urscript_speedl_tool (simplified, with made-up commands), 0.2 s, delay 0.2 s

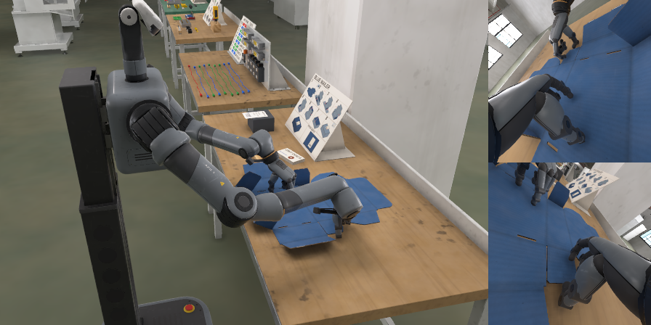R 309 904 1235, 3 99 11, 22 -12 97, 28, tips 17 16 108, 27 77 109, 6 44 75, -13 40 67. L 136 888 1425, 2 100 -2, -86 2 50, 50, tips 15 2 123, 27 -85 126, 6 -44 69, -13 -42 61. Base. Camera 907, 0 46 89, 100 1 0

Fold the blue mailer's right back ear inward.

right: speedl(in_tool([0.003, 0.011, -0.048, -0.31, -0.02, -0.01]), a=5)
right: rq_move(180)
right: set_thumb([0.000, 0.000, 0.000])
right: set_index([0.000, 0.000, 0.000])
right: set_middle([0.000, 0.000, 0.000])
right: set_ring([0.000, 0.000, 0.000])
left: speedl(in_tool([0.000, 0.000, 0.000, 0.00, 0.00, 0.00]), a=5)
left: rq_move(162)
left: set_thumb([0.000, 0.000, 0.000])
left: set_index([0.000, 0.000, 0.000])
left: set_middle([0.000, 0.000, 0.000])
left: set_ring([0.000, 0.000, 0.000])
set_base([0.000, 0.000, 0.00])
